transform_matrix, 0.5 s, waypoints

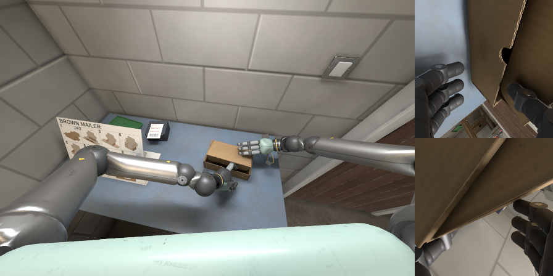R 527 -217 95, 24 86 -44, -53 50 68, 66, tips 0 -41 145, 23 44 146, 0 43 147, -23 43 147. L 388 -143 70, 40 -59 -70, 70 -29 65, 54, tips 0 39 144, 23 -32 146, 0 -33 146, -23 -33 146. Base. Head -3 52. Camera 129 -6 706, 61 -3 -79, -5 -100 0
right matrix: -0.810 -0.535 0.241 0.527 -0.071 0.498 0.864 -0.217 -0.582 0.683 -0.441 0.095; gripper: 0.066; thumb: 0.000 -0.041 0.145; index: 0.023 0.044 0.146; middle: 0.000 0.043 0.147; ring: -0.023 0.043 0.147
left matrix: 0.585 0.704 0.402 0.388 0.755 -0.291 -0.588 -0.143 -0.297 0.648 -0.701 0.070; gripper: 0.054; thumb: 0.000 0.039 0.144; index: 0.023 -0.032 0.146; middle: 0.000 -0.033 0.146; ring: -0.023 -0.033 0.146
base: 0.000 0.000 0.000
head: -0.054 0.906

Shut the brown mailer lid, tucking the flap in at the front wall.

right matrix: -0.800 -0.544 0.252 0.525 -0.072 0.505 0.860 -0.216 -0.596 0.670 -0.443 0.092; gripper: 0.077; thumb: 0.000 -0.049 0.145; index: 0.023 0.047 0.146; middle: 0.000 0.046 0.147; ring: -0.023 0.046 0.147
left matrix: 0.583 0.707 0.401 0.391 0.756 -0.291 -0.586 -0.144 -0.298 0.645 -0.704 0.070; gripper: 0.060; thumb: 0.000 0.045 0.145
head: -0.057 0.904
